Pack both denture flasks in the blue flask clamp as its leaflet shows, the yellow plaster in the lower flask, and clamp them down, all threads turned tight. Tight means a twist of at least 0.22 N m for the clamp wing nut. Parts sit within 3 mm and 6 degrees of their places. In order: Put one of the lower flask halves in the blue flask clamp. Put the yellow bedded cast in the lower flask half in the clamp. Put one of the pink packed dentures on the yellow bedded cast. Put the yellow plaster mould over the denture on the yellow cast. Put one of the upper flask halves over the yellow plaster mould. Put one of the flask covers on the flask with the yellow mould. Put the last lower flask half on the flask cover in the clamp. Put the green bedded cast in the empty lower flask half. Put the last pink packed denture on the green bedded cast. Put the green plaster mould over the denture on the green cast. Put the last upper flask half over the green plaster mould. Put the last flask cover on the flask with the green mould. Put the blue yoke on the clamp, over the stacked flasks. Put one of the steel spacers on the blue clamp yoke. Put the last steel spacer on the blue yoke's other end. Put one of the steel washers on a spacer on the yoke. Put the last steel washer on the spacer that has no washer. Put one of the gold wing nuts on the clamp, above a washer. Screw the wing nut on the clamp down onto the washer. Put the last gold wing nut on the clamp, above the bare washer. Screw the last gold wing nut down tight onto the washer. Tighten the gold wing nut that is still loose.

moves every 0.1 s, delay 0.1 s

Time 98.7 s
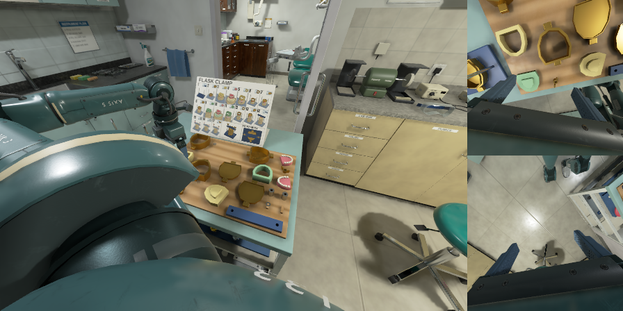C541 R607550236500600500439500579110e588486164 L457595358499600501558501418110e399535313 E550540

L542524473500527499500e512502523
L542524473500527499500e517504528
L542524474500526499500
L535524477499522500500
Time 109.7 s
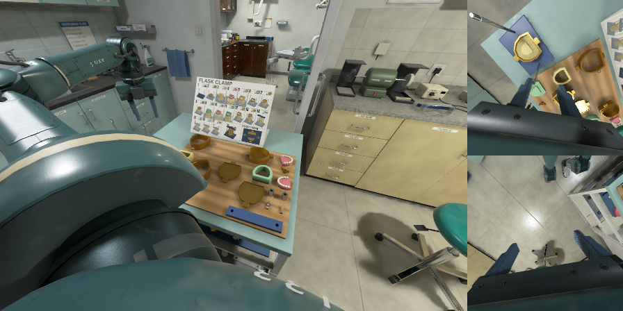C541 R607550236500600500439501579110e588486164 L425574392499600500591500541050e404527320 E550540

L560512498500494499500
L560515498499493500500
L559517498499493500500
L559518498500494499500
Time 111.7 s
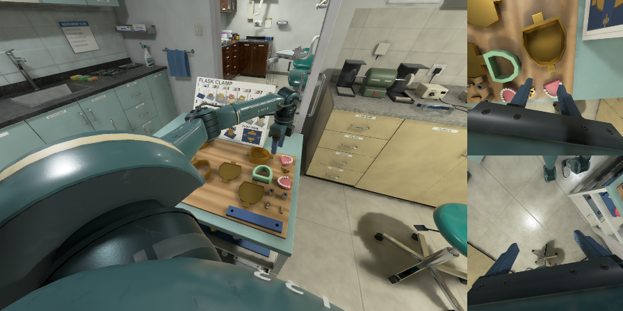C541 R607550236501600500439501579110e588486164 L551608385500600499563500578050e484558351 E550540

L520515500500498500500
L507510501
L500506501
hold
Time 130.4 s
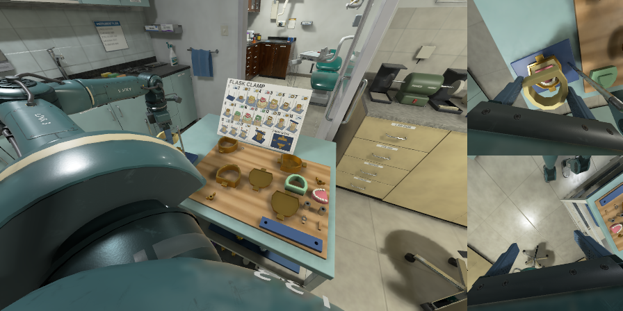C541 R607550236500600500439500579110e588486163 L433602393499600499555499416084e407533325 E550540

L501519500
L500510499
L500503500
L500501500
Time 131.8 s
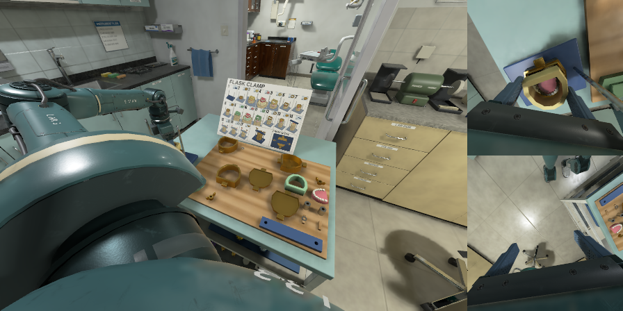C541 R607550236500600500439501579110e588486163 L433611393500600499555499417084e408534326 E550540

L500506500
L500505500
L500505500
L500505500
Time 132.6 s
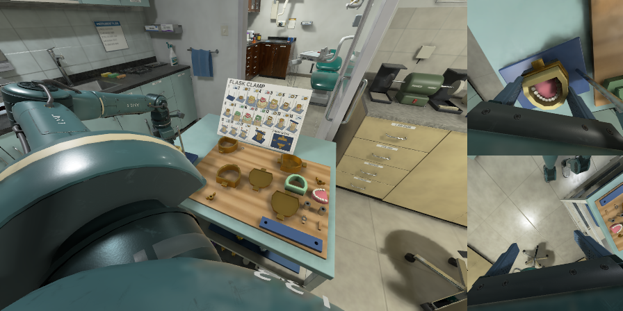C541 R607550236500600500439500579110e588486164 L433615393500600499555499417084e409535328 E550540

hold
hold
L500500500
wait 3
L500500500500500500511
hold
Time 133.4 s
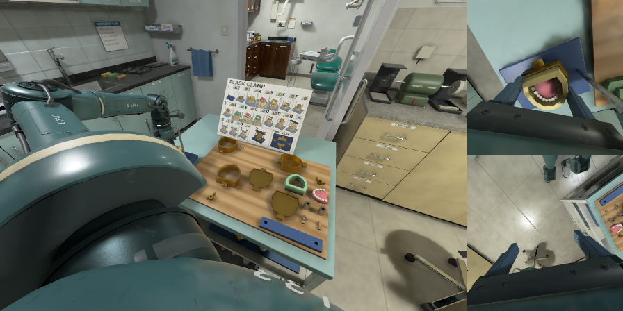C541 R607550236500600500439500579110e588486164 L433615393500600499555499417088e408535327 E550540

hold
hold
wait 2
L500492500
L500481500
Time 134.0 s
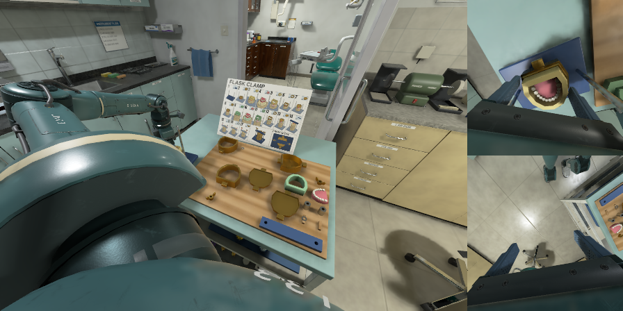C541 R607550236500600500439501579110e588486163 L433615393500600499555499417095e408535327 E550540

L500464500
L501450500
L500441500
L501438501e499499499
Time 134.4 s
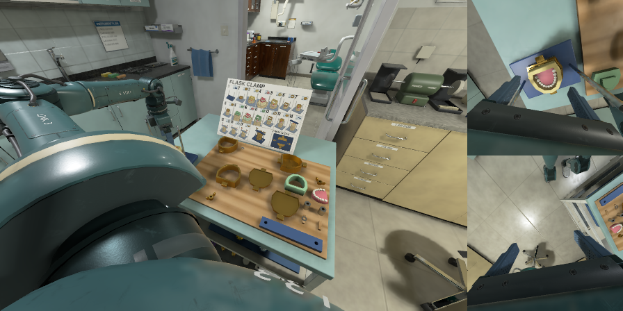C541 R607550236500600500439501579110e588486164 L433597393500600500555500417095e407533325 E550540

L508440503e504503506
L519447507499501500500
L536469514499503500500
L550495520500504500500
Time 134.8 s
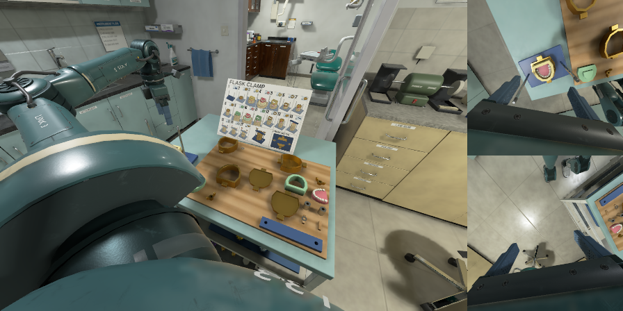C540 R607550236500600500439501579110e588486164 L441573396500600499554499416095e411534330 E550540

L556516522500504500500
L553527521500503500500
L550534519500503500500
L548538519501503500500
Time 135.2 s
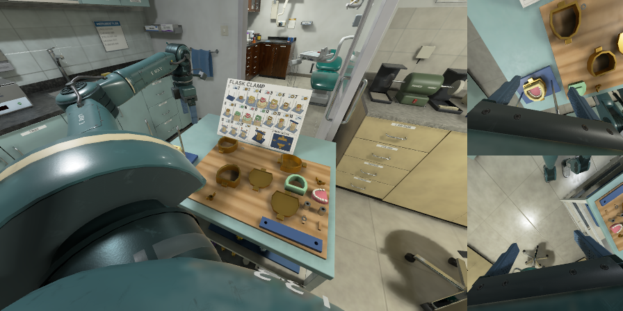C541 R607550236500600500439501579110e588486164 L464583405500600499550499413095e425540342 E550540

L547540518501503500500
L546540518501503500500
L546539518501503500500
L545538518501503500500
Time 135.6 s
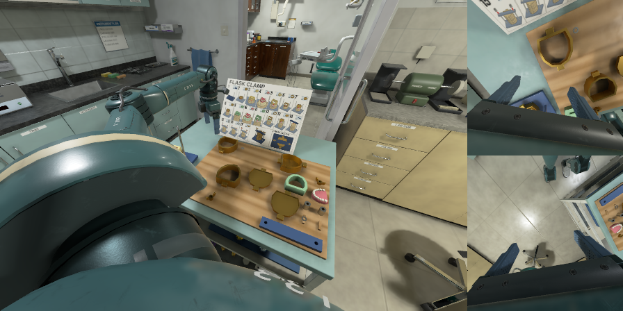C541 R607550236500600500439501579110e588486163 L484600412500600500546500411095e442549350 E550540

L538536515
L529531512501502500500
L515521507
L506512503
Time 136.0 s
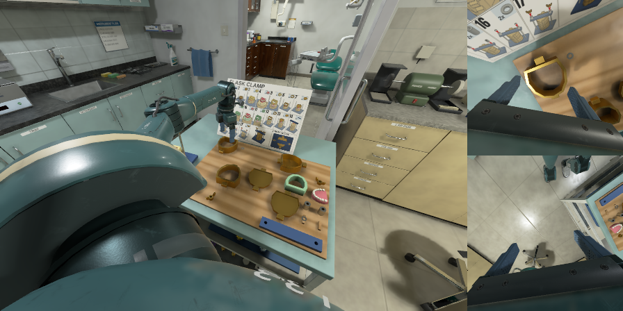C541 R607550236500600500439501579110e588486163 L496612416500600500543500410095e455554352 E550540

L500506501
hold
hold
hold
hold
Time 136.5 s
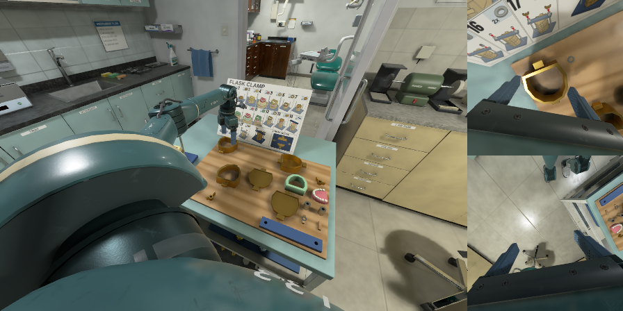C541 R607550236500600500439500579110e588486164 L496614417500600500543500410095e457555353 E550540

L499503499500499500515
L499506499
L499512499
L499517499
L499519499
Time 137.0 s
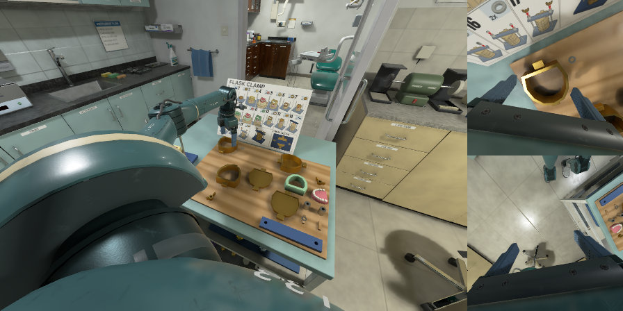C541 R607550236500600500439500579110e588486164 L496617417500600500544501410110e457556352 E550540

L500518500500499500500
L500513500
L500507500
L500503500
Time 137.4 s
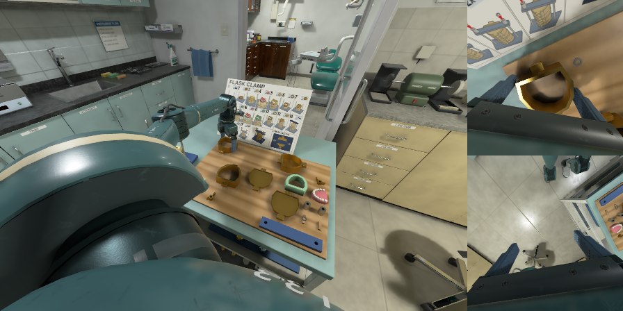C541 R607550236500600500439501579110e588486163 L496624416500600500545500411110e458559352 E550540

hold
hold
hold
L500500500500500500481
hold
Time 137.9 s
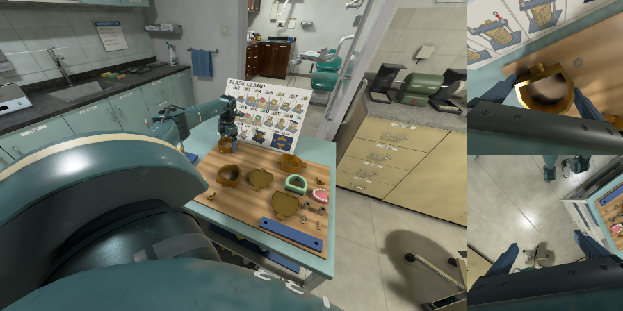C541 R607550236500600500439500579110e588486164 L496625416500600500545500411109e459559352 E550540

hold
hold
hold
hold
L500493500
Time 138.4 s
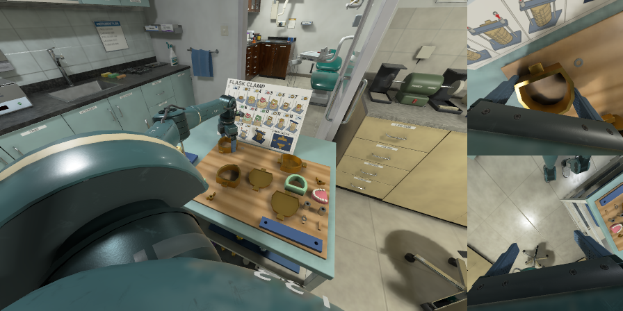C541 R607550236500600500439500579110e588486164 L496625416500600500545500411101e459559352 E550540

L499485500
L498470499
L496456497
L488448495
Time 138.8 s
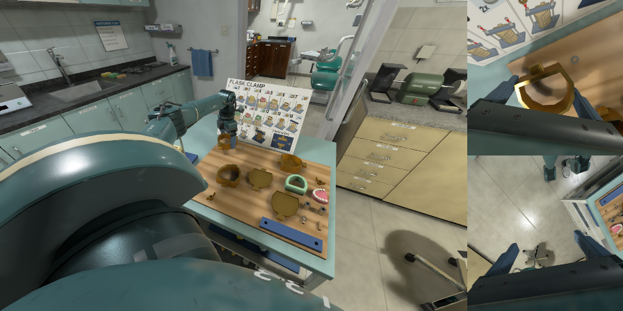C541 R607550236500600500439501579110e588486163 L495614416499600500545501411101e455555352 E550540

L480448493500499499500
L471450489499498499500
L465451486499498500500
L461453485500498500500
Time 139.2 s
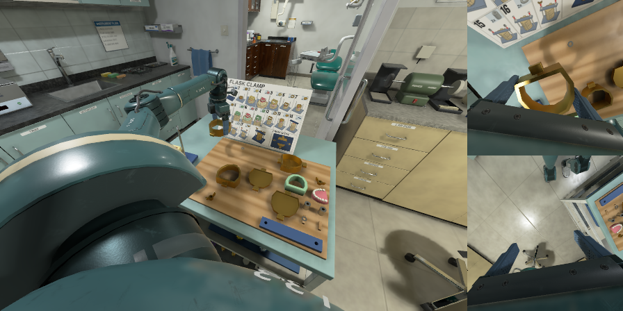C541 R607550236500600500439501579110e588486163 L484593412500600500547500412101e442547350 E550540

L458454484500498500500
L455458482499498500500
L453462481499497500500
L449469480
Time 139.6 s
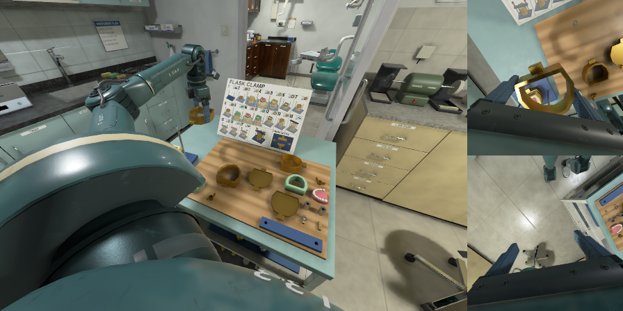C541 R607550236500600500439501579110e588486163 L465576405500600500550500413101e427540343 E550540

L446475479500497500500
L445485479500497500500e465489470
L447497479499497500500
L458515483499498500500
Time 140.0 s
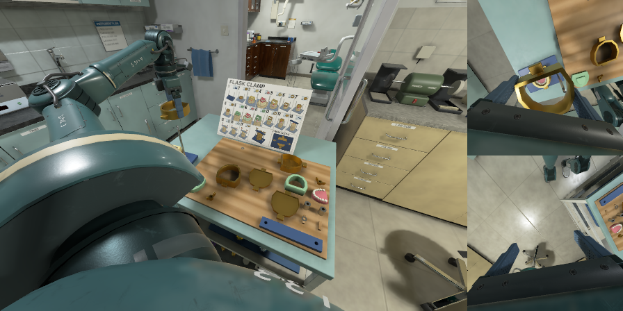C541 R607550236500600500439501579110e588486163 L445570398500600500553500415101e415536334 E550540

L471531489499498501500
L485540494
L494543497
L499544499
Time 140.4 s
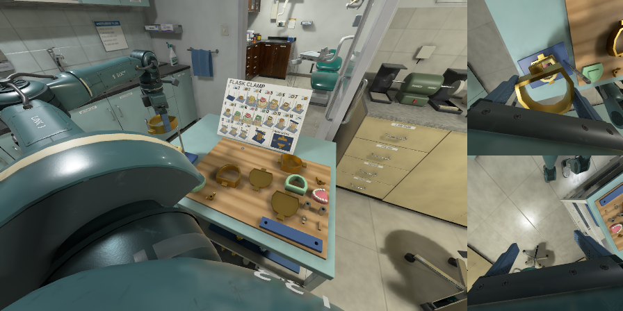C541 R607550236500600500439501579110e588486163 L434587394500600499554500416101e406533324 E550540

L500542500e501505502
L500537500
L500529500
L500518499
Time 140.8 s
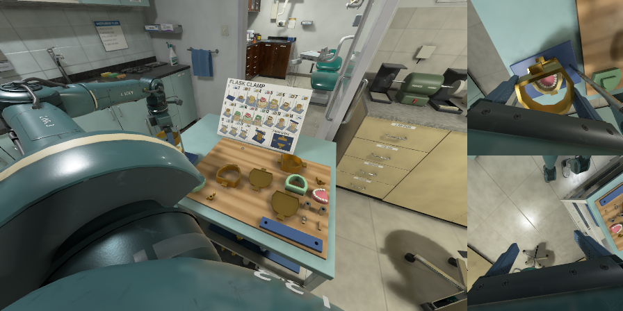C541 R607550236500600500439501579110e588486163 L434604394500600499554500416101e407534325 E550540

L500508499
L501502499
hold
hold
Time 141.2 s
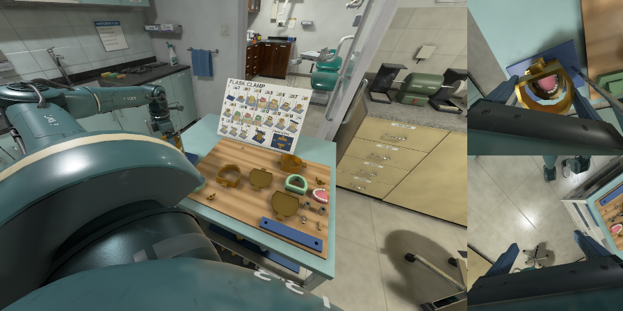C541 R607550236500600500439501579110e588486163 L434607394500600499554500416101e407534326 E550540

L500497500
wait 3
L500499499
L500502499500499500500
L499503499
L500504500
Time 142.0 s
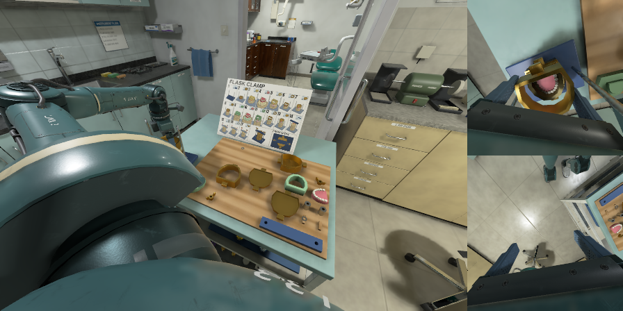C541 R607550236500600500439501579110e588486163 L434608394500600499555500417101e407534326 E550540

L500504500
L500504499
L500504499
L500504499
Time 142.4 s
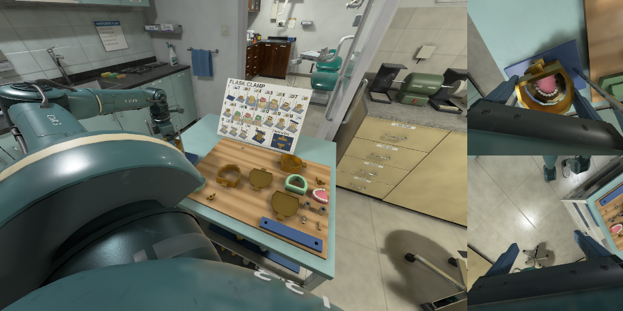C541 R607550236500600500439501579110e588486163 L433610394500600499555500417101e408535326 E550540

L500503500
L500503500
L500504500
L500504500
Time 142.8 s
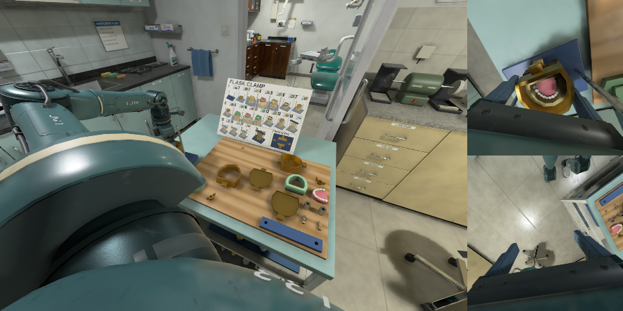C541 R607550236500600500439501579110e588486163 L433613394500600499555500417101e408535327 E550540

L500503499
L500502499
L500501500
L500500500
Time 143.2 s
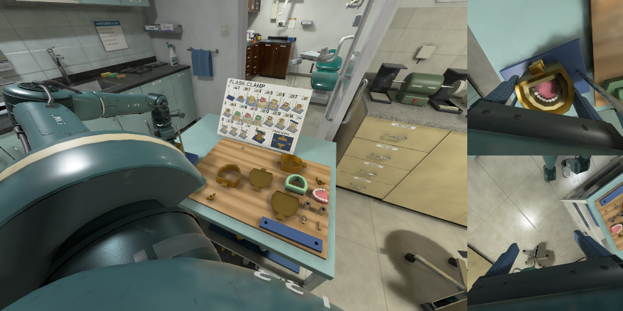C541 R607550236500600500439501579110e588486163 L434615394500600499555499416101e409535327 E550540

hold
L500499500501500500500
hold
hold
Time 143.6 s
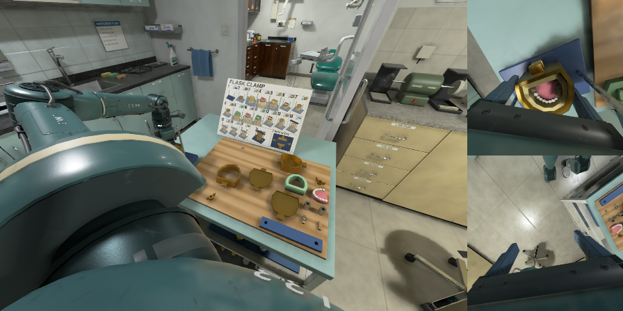C541 R607550236500600500439501579110e588486163 L434615394500600500555500417101e409535327 E550540

L500498500500500500510
L500500500
hold
hold
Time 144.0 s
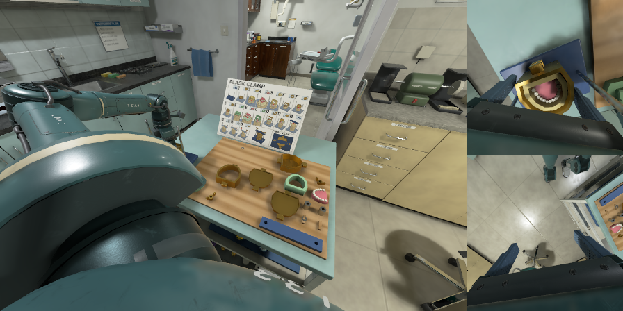C541 R607550236500600500439500579110e588486164 L434615394500600500555500417110e409535327 E550540

hold
hold
L500491500
L500480500
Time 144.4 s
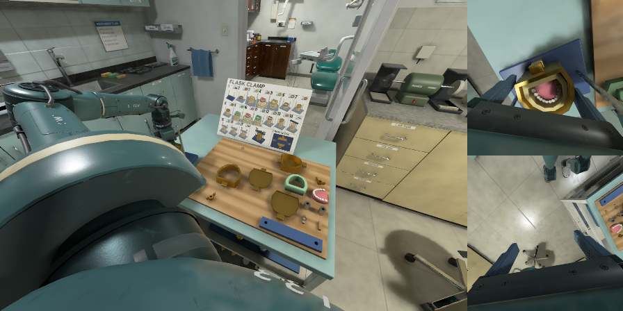C541 R607550236500600500439501579110e588486164 L434615394500600500555500417110e409535327 E550540

L500463500
L500450500e494498492
L500442500e495499493
L501440499e498498497
